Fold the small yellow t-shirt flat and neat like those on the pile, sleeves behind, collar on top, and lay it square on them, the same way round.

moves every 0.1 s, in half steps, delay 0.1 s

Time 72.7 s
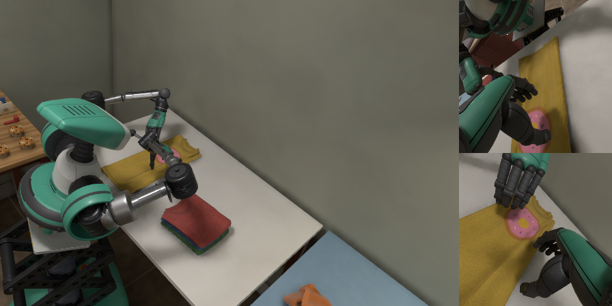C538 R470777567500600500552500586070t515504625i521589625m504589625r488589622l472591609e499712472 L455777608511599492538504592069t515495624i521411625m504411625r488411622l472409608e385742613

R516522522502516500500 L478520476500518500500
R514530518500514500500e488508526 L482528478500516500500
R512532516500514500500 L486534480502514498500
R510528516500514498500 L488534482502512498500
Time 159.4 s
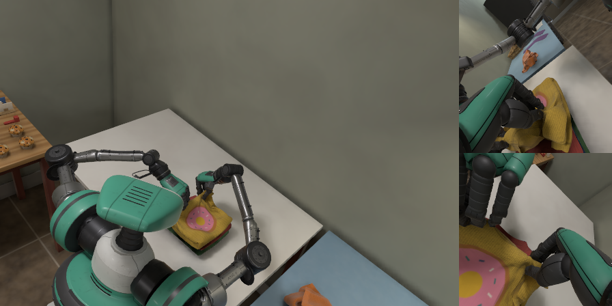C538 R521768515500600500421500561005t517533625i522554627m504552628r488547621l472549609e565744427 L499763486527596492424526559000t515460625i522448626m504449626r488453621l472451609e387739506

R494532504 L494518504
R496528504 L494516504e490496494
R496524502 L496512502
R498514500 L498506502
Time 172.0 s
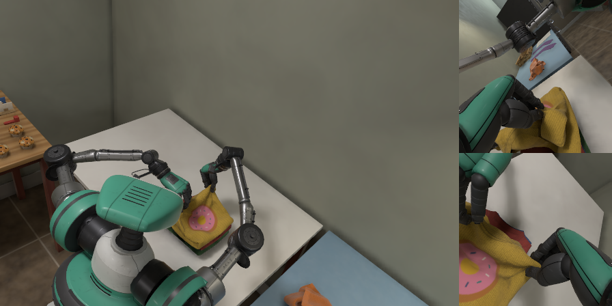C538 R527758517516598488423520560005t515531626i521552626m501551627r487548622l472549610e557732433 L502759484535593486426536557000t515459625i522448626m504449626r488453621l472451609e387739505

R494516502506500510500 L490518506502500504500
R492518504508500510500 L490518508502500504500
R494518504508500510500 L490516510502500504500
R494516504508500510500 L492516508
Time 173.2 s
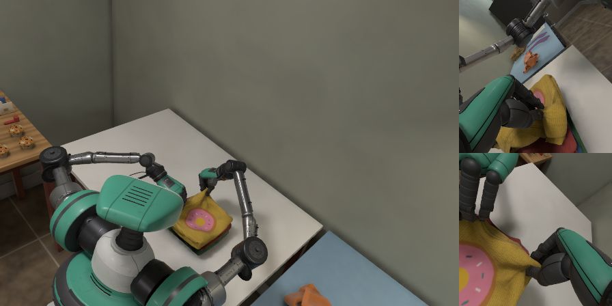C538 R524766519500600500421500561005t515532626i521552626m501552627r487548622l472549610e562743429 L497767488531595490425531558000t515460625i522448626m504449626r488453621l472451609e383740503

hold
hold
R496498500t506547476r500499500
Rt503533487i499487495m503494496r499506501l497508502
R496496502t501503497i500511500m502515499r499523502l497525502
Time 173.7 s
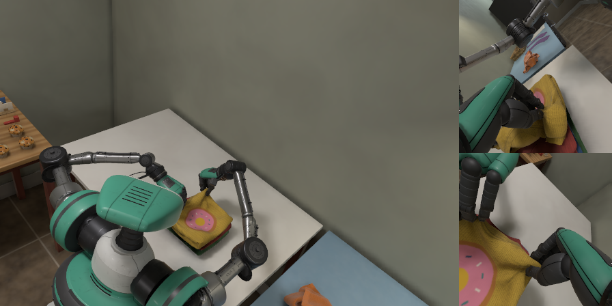C538 R523766519500600500421500561005t515532626i521553626m501552627r487549622l472550610e562743429 L497767488531595490425531558000t515460625i522448626m504449626r488453621l472451609e383740503

R496496502t500479499i500529499m500529498r498534500l500532500
R496496502t499472499i499528498m502530498r501525499l502525498
R496496502t499475499i499523497m502519498l501514498
R496496502t500490499i499509499m502507499r502507499l502507498
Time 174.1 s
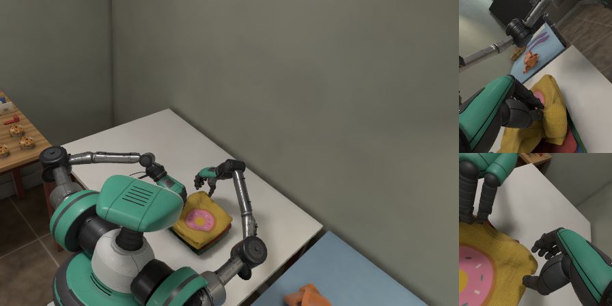C538 R523765520500600500421500561055t515512625i521581626m503583626r486581622l471583610e561742430 L497767488531595490425531558000t515460625i522448626m504449626r488453621l472451609e383740503

R496496502t500499500i500502500m500501500l502504499
R496496502
R496496502
R496496502
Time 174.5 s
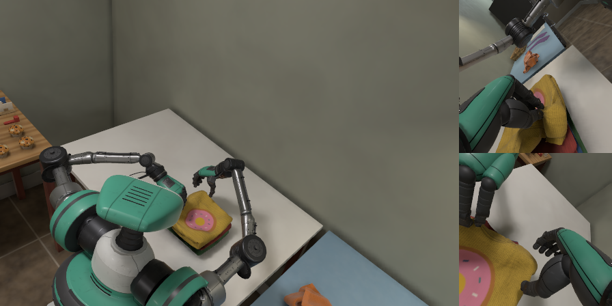C538 R522765521500600500421500561063t515508624i521586625m504586625r488586622l473588609e561742431 L497767488531595490425531558000t515460625i522448626m504449626r488453621l472451609e383740503

R496496502
R496496502
R496496500
R496496500
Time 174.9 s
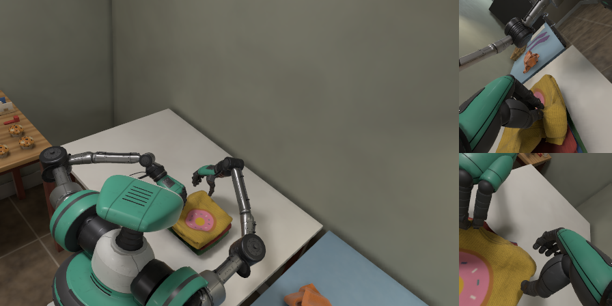C538 R521764521500600500421500561063t515508624i521586625m504586625r488586622l473588609e560741431 L497767488531595490425531558000t515460625i522448626m504449626r488453621l472451609e383740503

R496496502
hold
hold
hold
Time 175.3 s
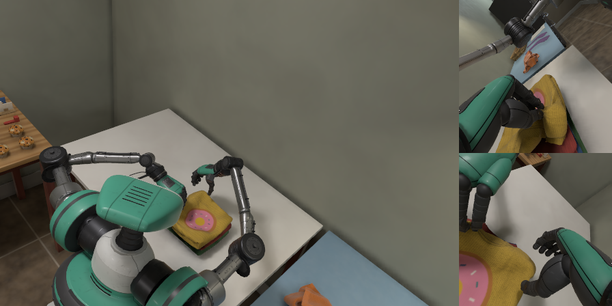C538 R520764521500600500421500561063t515508624i521586625m504586625r488586622l473588609e559741432 L497767488531595490425531558000t515460625i522448626m504449626r488453621l472451609e383740503

hold
R500504498t500506500i500494500m500494500r500495500l500494500
R500508496t500512500i500488500m500489500r500489500l500489500
R500510494t500512500i500488500m500488500r500488500l500489500
R500512492t501509499i500496500m500498500r500494500l500496500
R500514492t500499500i500499500m500499500
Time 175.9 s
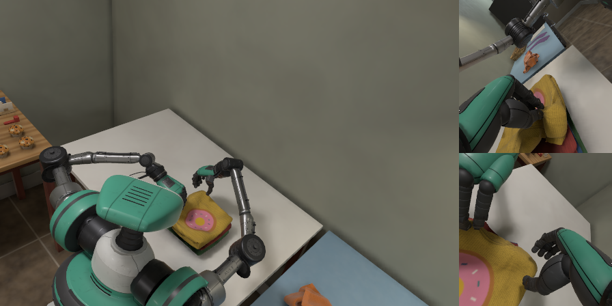C538 R521765521500600500421500561042t515518624i521575625m504576625r488576622l473578609e560742431 L497767488531595490425531558000t515460625i522448626m504449626r488453621l472451609e383740503

R500514492t500499500m500499500r500498500l500498500
R500514494t501514498i500491499m500494499
R500516496t500501500i500498500m500498500l500499500
R498518496t500508499i500496500m500497500l500499500e506504494
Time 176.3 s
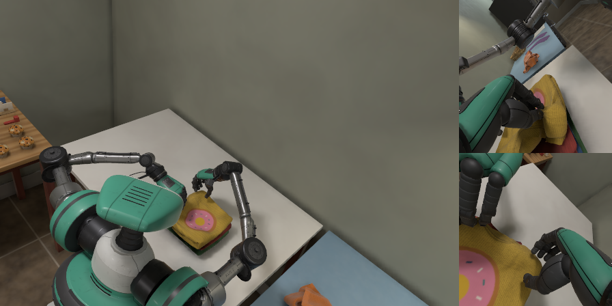C538 R521768519500600500421500561035t516523624i521572625m504573625r488573622l473575609e562744430 L497767488531595490425531558000t515460625i522448626m504449626r488453621l472451609e383740503

R500516494t499494501i500503501m500500501
R500514496
R500514496i500502500m500501500
R500512498
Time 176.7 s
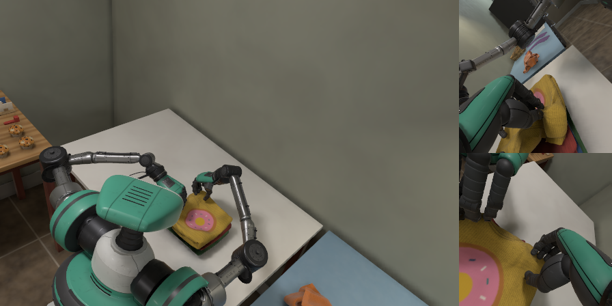C538 R520772518500600500421500561033t515523624i521571626m504572626r488573622l473574609e563746428 L497767488531595490425531558000t515460625i522448626m504449626r488453621l472451609e383740503

R500510498
hold
hold
hold
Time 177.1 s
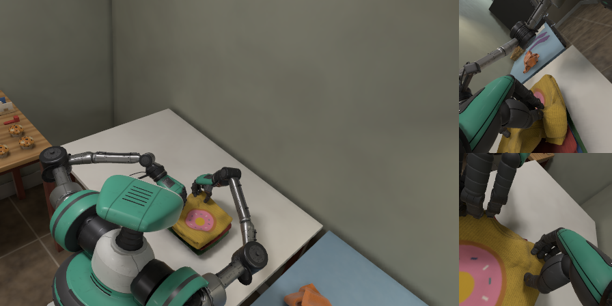C538 R520774518500600500421500561035t515521624i521572625m504572625r488573622l473574609e563747428 L497767488531595490425531558000t515460625i522448626m504449626r488453621l472451609e383740503

hold
R500500500t500505500i500495500m500495500r500495500l500496500
hold
Rt500505500i500495500m500495500r500494500l500495500
Rt500504500i500495500m500495500r500494500l500495500
Rt500504500i500495500m500495500r500494500l500495500
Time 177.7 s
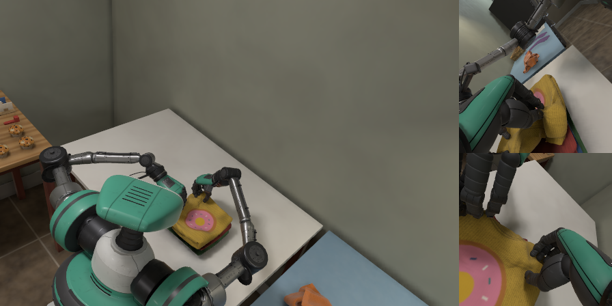C538 R520774518500600500421500561026t515526624i521567625m504567625r488568622l472570609e563747428 L497767488531595490425531558000t515460625i522448626m504449626r488453621l472451609e383740503

Rt500504500i500495500m500495500r500494500l500495500
Rt500504500i500495500m500495500r500494500l500494500
Rt500504500i500495500m500495500r500494500l500494500
Rt500504500i500495500m500494500r500494500l500494500
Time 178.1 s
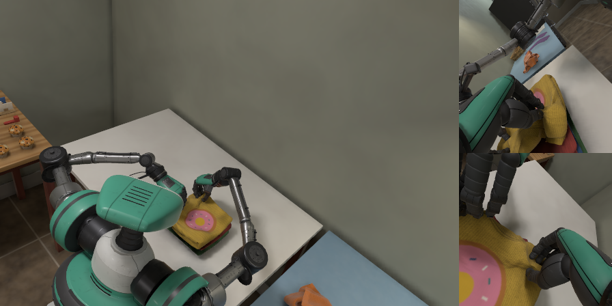C538 R520774518500600500421500561015t515531624i521561625m504561626r488560622l472563609e563747428 L497767488531595490425531558000t515460625i522448626m504449626r488453621l472451609e383740503

Rt500505500i500494500m500494500r500494500l500494500
Rt500505500i500494500m500494500r500494499l500494500
Rt500505500i500494500m500494500r500494499l500494500
Rt500506500i500493499m500494500r500495500l501494500
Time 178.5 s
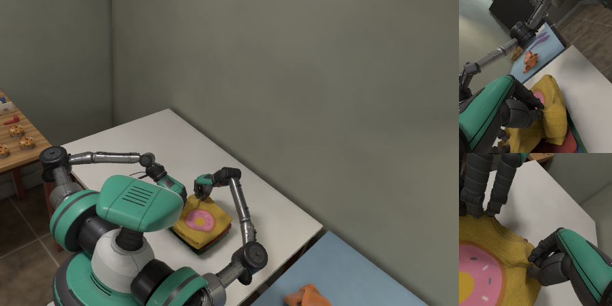C538 R520774518500600500421500561003t515536625i521554626m504554626r488552622l472555610e563747428 L497767488531595490425531558000t515460625i522448626m504449626r488453621l472451609e383740503

Rt500506499i500493498m500494499
Rt500508499
Rt501512497i499493498m501496498
Rt503528489i498485494m501492496
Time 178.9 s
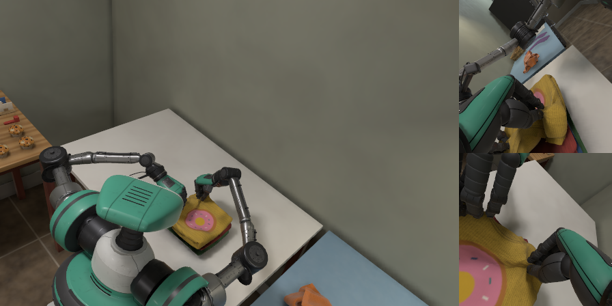C538 R520774518500600500421500561000t515537626i522551626m503549626r488548622l473550610e563747428 L497767488531595490425531558000t515460625i522448626m504449626r488453621l472451609e383740503

Rt505541478i497477489m501488493
Rt506545474i495476488m502486492
hold
R500502500m500486492
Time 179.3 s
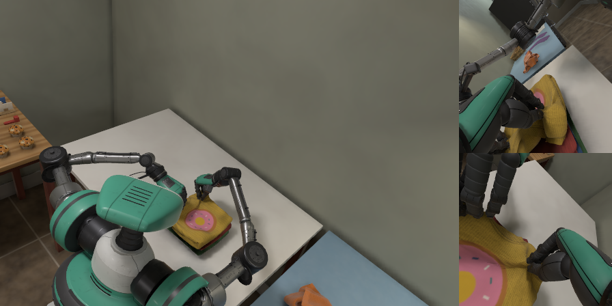C538 R520774518500600500421500561000t514540625i522549625m505549626r488547622l473549610e563747428 L497767488531595490425531558000t515460625i522448626m504449626r488453621l472451609e383740503

Ri496476487
hold
hold
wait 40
R500490498498500498500 L504494498
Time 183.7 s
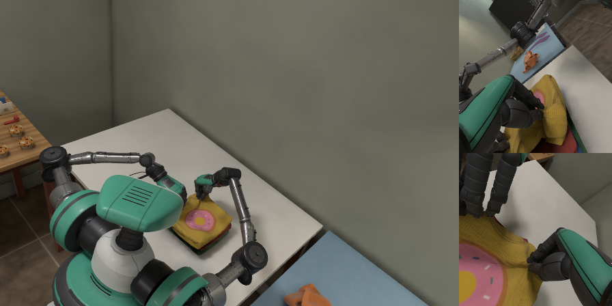C538 R520774518500600500421500561000t514541625i522550626m503549626r488547622l473549610e563747428 L497767488531595490425531558000t515460625i522448626m504449626r488453621l472451609e383740503

R500480498496500496500 L506488496
R500472498496500494500 L506482494
R502470498496500494500 L508482492
R504468496496500492500 L508480492498500498500
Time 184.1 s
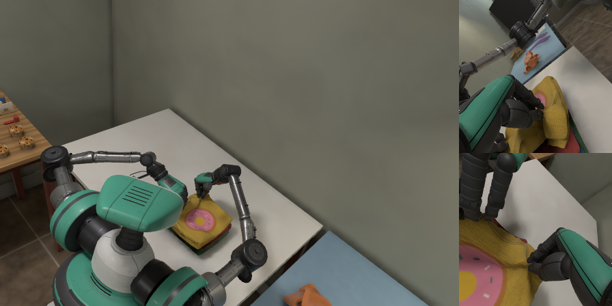C538 R521771518502600498421503561000t514541625i522550626m503549626r488547622l473549610e562744429 L498765487531595490425531558000t515460625i522448626m504449626r488453621l472451609e384740504

R504466494494500492500 L508480492
R506466494494500492500 L508480492498500496500
R508466494494500490500 L510480492498500496500
R508468492492500490500 L510482492496500496500e506492504
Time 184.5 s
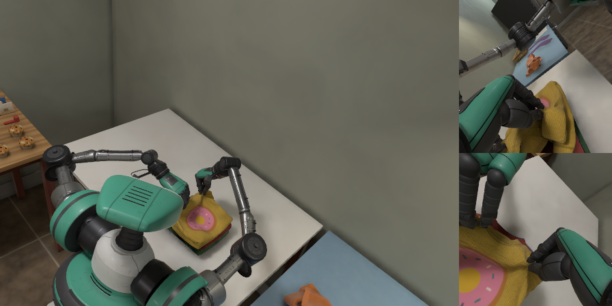C538 R522764517508600494421510561000t514541625i522550626m503549626r488547622l473549610e560739431 L500761486532594489425533558000t515460625i522448626m504449626r488453621l472451609e386739505

R508470492492500490500 L508482494496500496500
R510474492494500490500 L506484494
R512476490494500492500 L506486494498500498500
R510482490494500492500 L506488494498500496500
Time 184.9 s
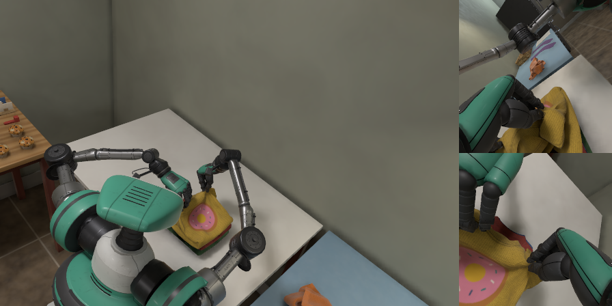C538 R524758515515598489422519560000t514541625i522550626m503549626r488547622l473549610e558734433 L502757484534593486426536557000t515459625i522448626m504449626r488453621l472451609e387738506

R508486492496500494500 L504490496
R504490496498500496500
hold
hold
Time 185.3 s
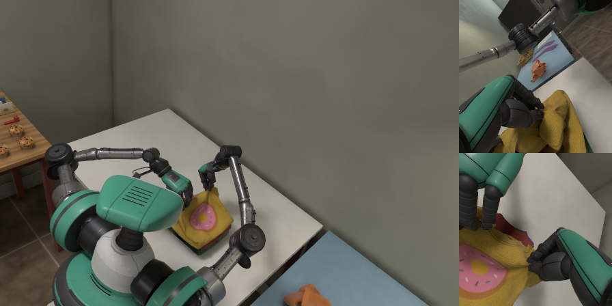C538 R526755513519597485423524560000t514541625i522550626m503549626r488547622l473549610e558731433 L503755483536592486427537557000t515459625i522448626m504449626r488453621l472451609e388738506

hold
R500500500
R506496498 L506494496
R514488492502500502500 L514488492502500502500
R522482486502500504500e520492482 L520482488502500504500
